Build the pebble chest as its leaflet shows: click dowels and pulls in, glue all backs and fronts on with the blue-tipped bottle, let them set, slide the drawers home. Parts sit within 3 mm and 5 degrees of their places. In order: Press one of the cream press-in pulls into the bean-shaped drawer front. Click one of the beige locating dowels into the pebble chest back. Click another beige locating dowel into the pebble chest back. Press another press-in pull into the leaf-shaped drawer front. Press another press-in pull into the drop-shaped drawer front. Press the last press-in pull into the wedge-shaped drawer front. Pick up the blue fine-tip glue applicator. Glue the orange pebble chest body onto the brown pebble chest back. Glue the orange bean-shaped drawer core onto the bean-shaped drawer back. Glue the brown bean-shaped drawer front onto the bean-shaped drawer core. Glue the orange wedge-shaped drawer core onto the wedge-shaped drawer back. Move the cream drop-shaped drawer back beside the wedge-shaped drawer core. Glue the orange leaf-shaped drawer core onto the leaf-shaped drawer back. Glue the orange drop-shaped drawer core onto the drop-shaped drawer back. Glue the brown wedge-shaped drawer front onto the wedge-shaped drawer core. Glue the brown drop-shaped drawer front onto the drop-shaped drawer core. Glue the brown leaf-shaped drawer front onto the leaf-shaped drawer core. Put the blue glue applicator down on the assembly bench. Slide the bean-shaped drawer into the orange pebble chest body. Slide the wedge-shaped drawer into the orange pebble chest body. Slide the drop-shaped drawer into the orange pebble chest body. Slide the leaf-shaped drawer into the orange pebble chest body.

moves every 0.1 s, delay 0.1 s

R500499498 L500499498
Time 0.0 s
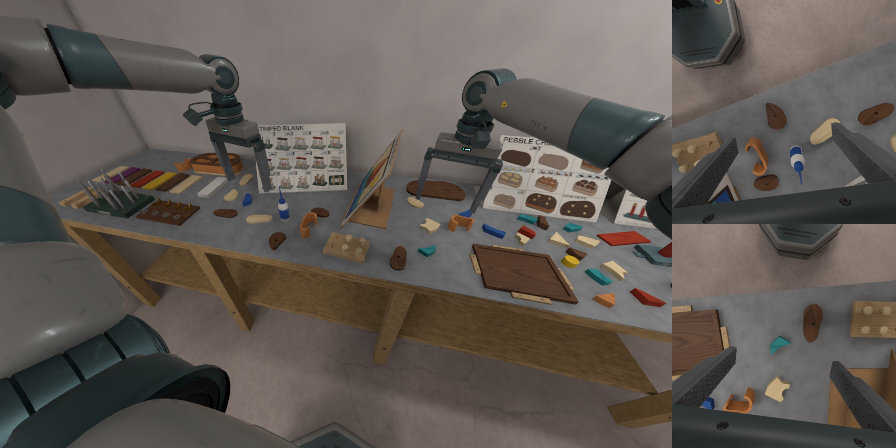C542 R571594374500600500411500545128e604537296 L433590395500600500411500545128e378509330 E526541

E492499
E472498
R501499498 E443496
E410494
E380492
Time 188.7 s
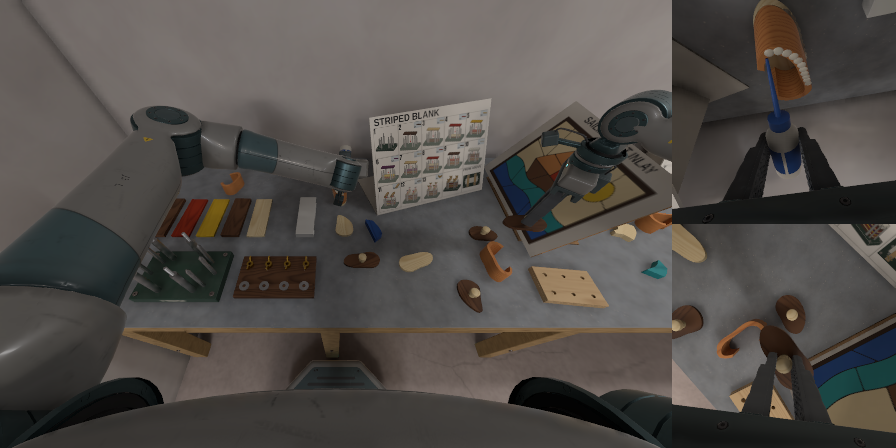C552 R621616340500600500569500573020e657548263 L505623413506551586400500507037e421559342 E500552

L503498508
hold
hold
hold
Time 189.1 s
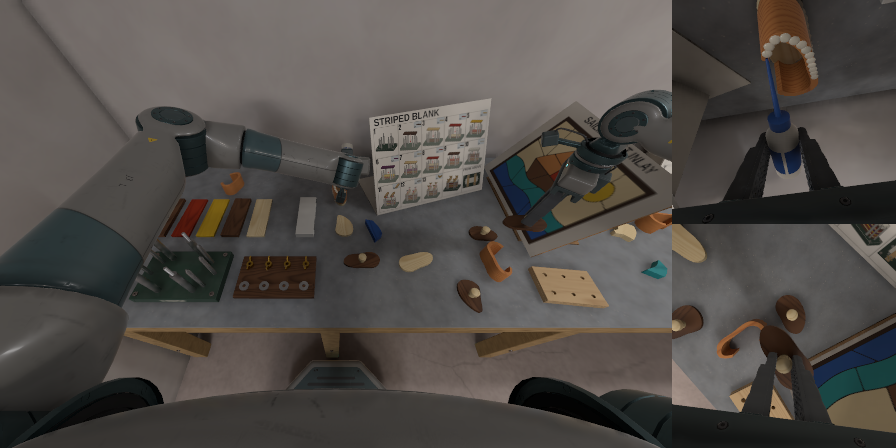C552 R621616340500600500569500573020e657548263 L507622415506550586400500507037e423560342 E500552

hold
L499487499
L497476495499498500500
L487468479493490500500
R498496498 L476471459486481500500
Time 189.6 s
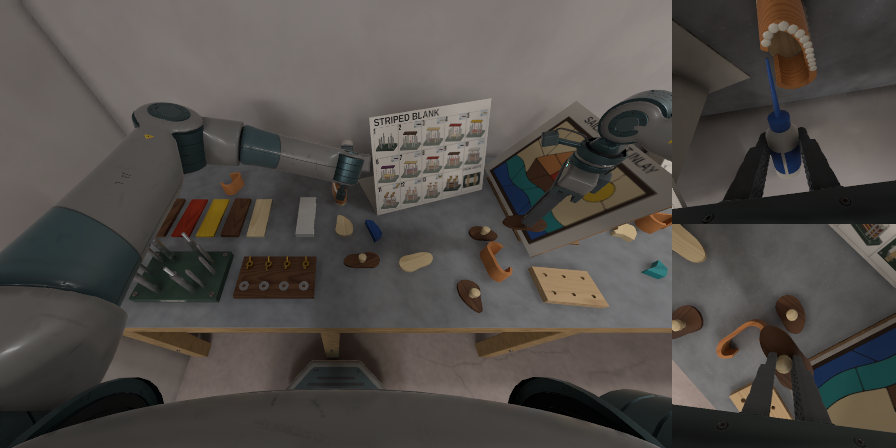C553 R621616340500600500569500573020e657548263 L506619415506550586400501506037e423558342 E500552

R495488497500498500500 L466481438479472498500
R487478496500496500500 L459493423475466496500
R466474493500490500500 L457501415473463493500e500495499
R444476489500484500500 L456505411472462491500e494482498
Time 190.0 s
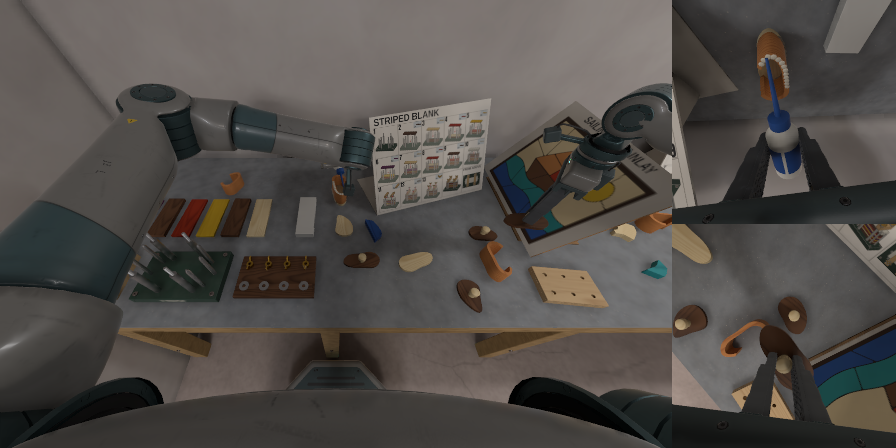C552 R619613340500600500567500574020e657547263 L496613397485568572403502477037e423551343 E500552

R426483486500478500500e488487531 L456505410473462488500e487467496
R418490483500475500500e484487539 L457504410474461486500e478461493
R414494482499474500500e479483546 L459503409475460483500e463469491
R412497481499474501500e474484552 L462503409477460480500e449487487
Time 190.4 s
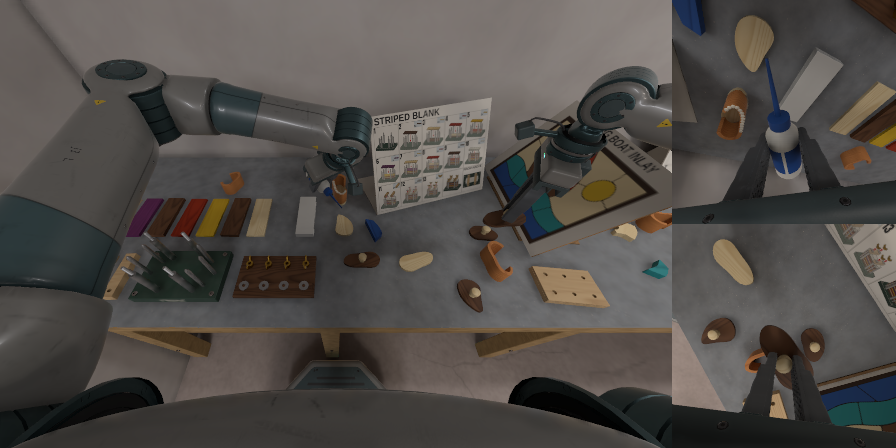C553 R597607337501600501548499588020e654543271 L483615370472587541420502440037e419543341 E500552

R411499482499474501500e468485557 L464503411479461478500e436505484
R410499482499473501500e461485561 L467502416482463477500e429514480
R410499484500473501500e453485565 L471501425486467478500e430517476
R411499488500472501500e445485567 L476501436489471481500
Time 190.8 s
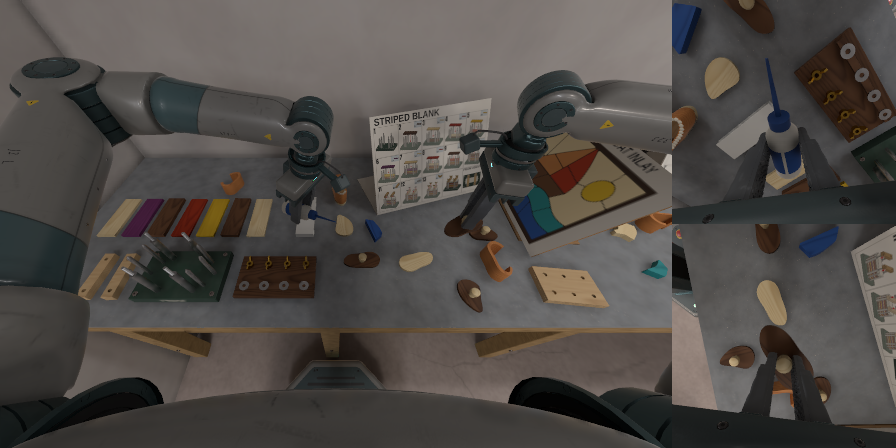C552 R570607332501600500521500598020e645538289 L472616344484598511451502413037e401541337 E500552

R414499502500471501500e437488568 L482500452493478485500
R418499519499469501500e431492566 L488500466495484489500
R426500539499469501500e432497559 L493500480
R434500554500470501500 L497500490498495497500
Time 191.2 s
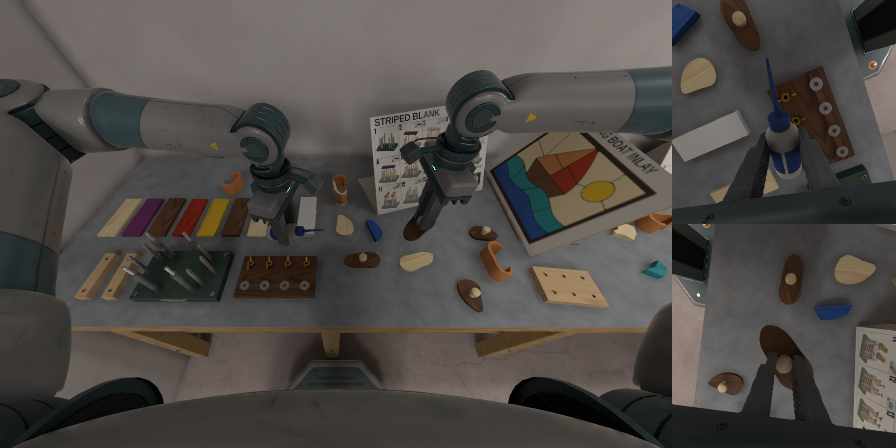C552 R544607334501600500489500599020e628533310 L466616329498600501473501404037e384545330 E500552

R442500565501471501500
R449499571501472501500
R453499575502473501500
R456499577502474501500
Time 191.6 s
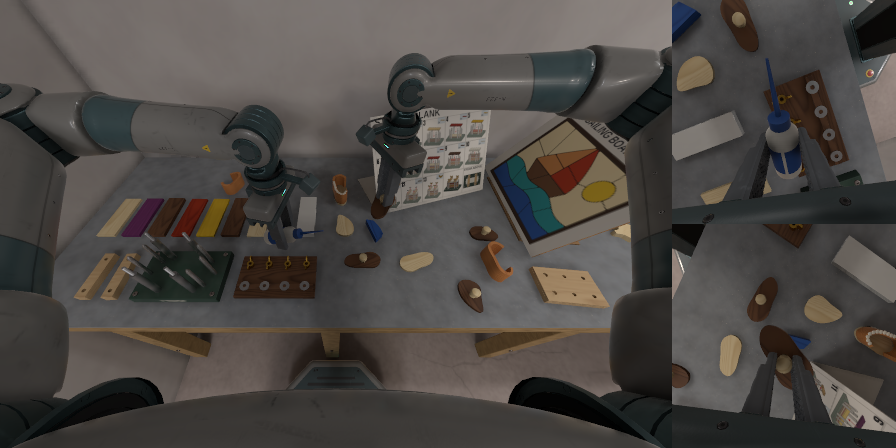C553 R524607357500600499455501589020e603535328 L466616327500600500476500403037e382546328 E500552

R456499578502474501500e436509527
R457500577502474500500e430508525 L500499498
R458503576502474500500
R461508572502475500500
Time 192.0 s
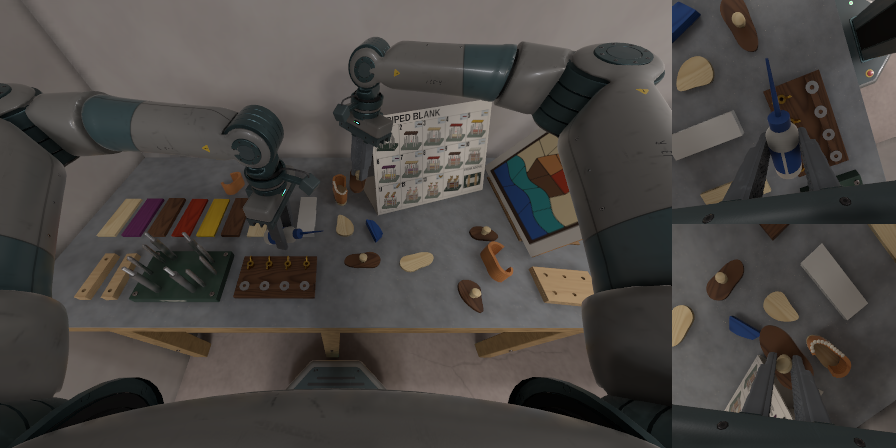C553 R511607378500600499434501575020e588537335 L466616327500600500476500403037e382546328 E500552

R469520557502480500500
R480530539502486500500
R490532521
R498527510
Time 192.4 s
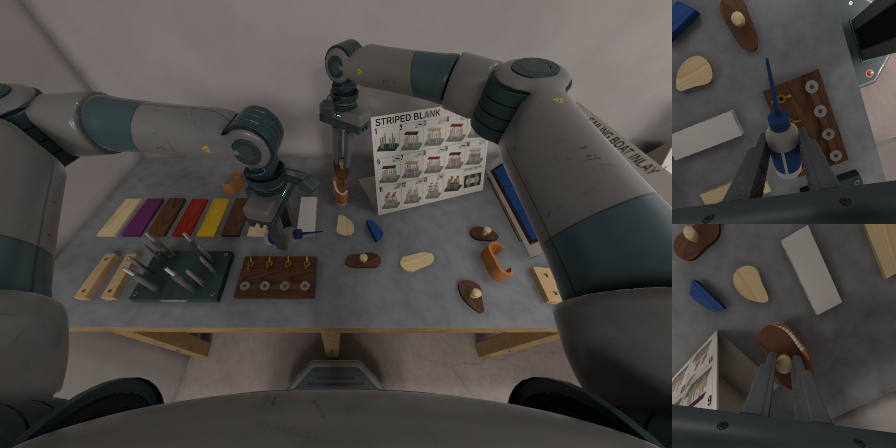C553 R501615396500600499419501559020e566544340 L466616327500600500476500403037e382546328 E500552

R502517503
hold
hold
hold
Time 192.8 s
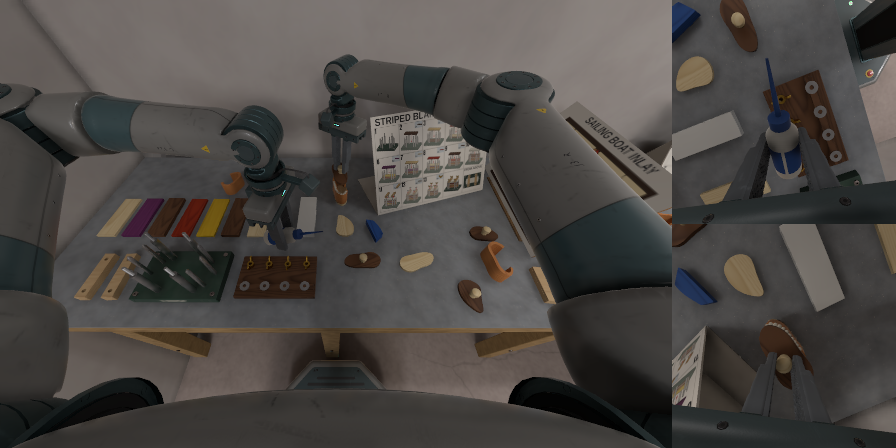C553 R501620397500600500419500558020e565547340 L466616327500600500476500403037e382546328 E500552

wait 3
R502499498 L501499499
R503499498 L502499499
hold
hold
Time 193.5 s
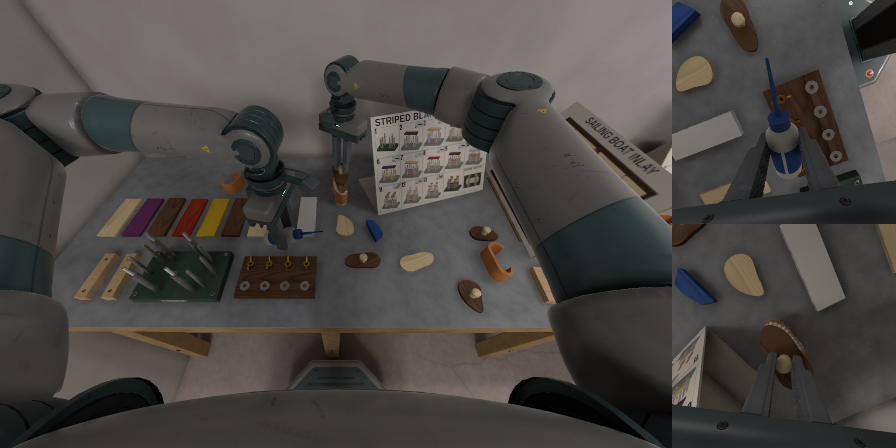C553 R502620397500600500419500558020e565547340 L466616327500600500476500403037e382546328 E500552

L502499499
hold
hold
R501507499
R501515498500499500500
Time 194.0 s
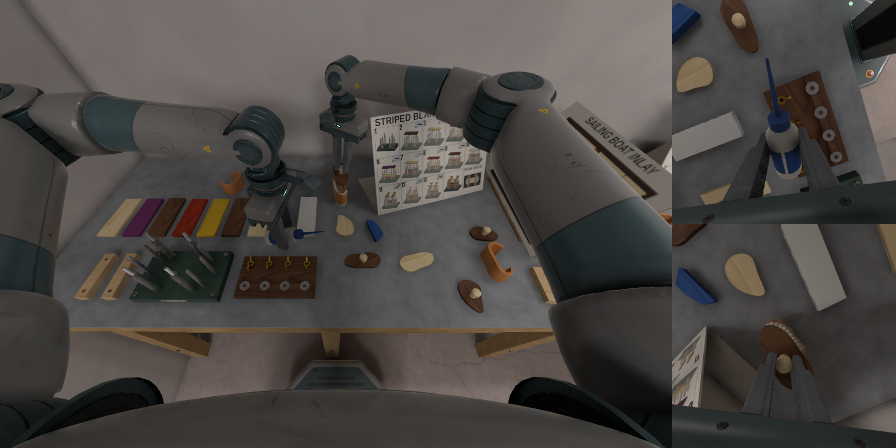C553 R502620397500600500419500558020e566547340 L467616327500600500476500403037e382546328 E500552

R501522498
R500523498
R500519499
R500515499
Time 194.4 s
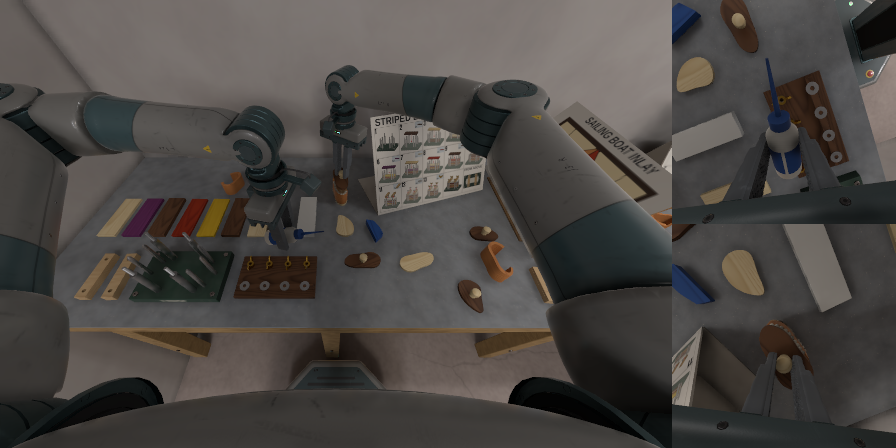C553 R502626397500600500418500558020e565550341 L467616327500600500476500403037e382546328 E500552

R501511499
R501508499
hold
hold
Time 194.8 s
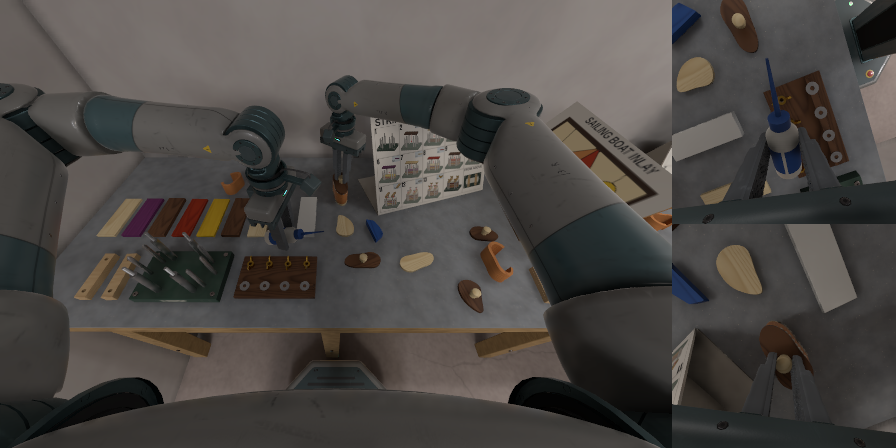C553 R502630397500600500418500558020e565553341 L467616327500600500476500403037e382546328 E500552

hold
hold
R501500498501500501512
hold
hold
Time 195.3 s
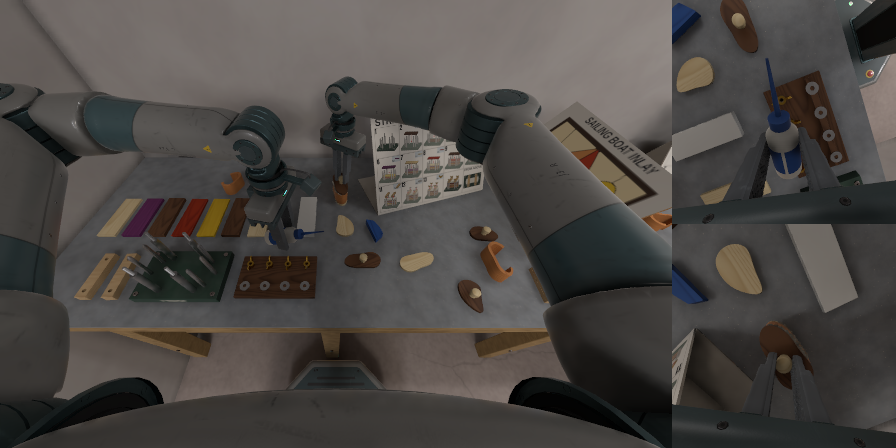C553 R502631397501600500418500558020e565553341 L467616327500600500476500403037e382546329 E500552

hold
R500496499500500500500
R501486499
R502475496500502500500
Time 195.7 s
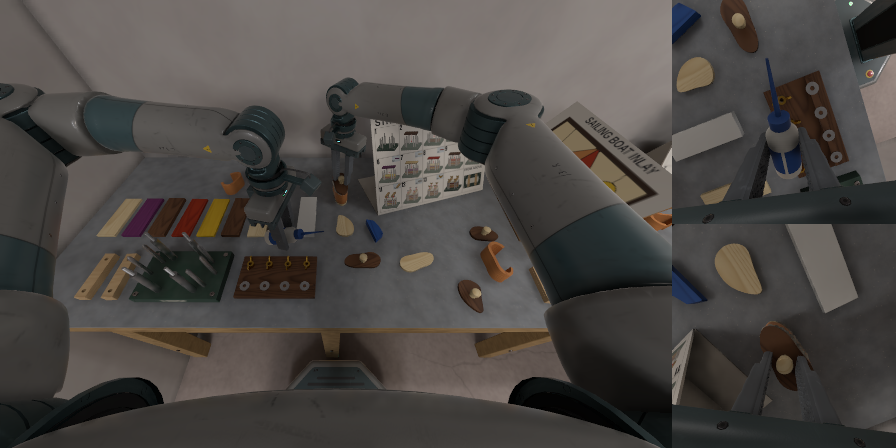C553 R502631397500600501418500558032e566553341 L467616327500600500476500403037e382546328 E500552

R511468482500510500500
R521469465500520500500
R532478446499531500500
R539487433499539500500e563483485
